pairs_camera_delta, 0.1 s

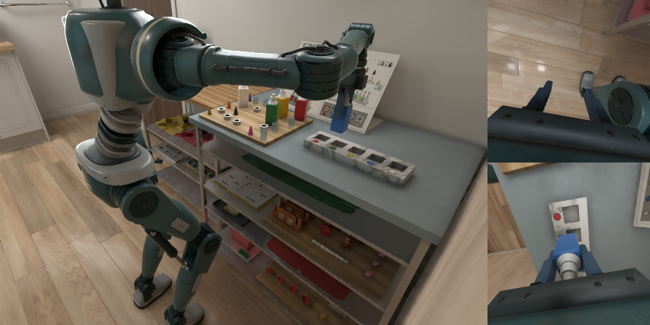R 299 -154 832, -2 85 52, 66 -38 65, 42. L -462 142 1363, -2 86 52, 71 38 -60, 61. Base. Camera 1309, 1 -85 -53

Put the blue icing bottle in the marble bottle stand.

R: position x=+40 y=+30 z=-20 rotation rx=+0.0 ry=+1.8 rz=+0.4 grip=-6 | L: position x=+0 y=+0 z=+0 | base forward=+0 left=+0 turn_left=+0.0
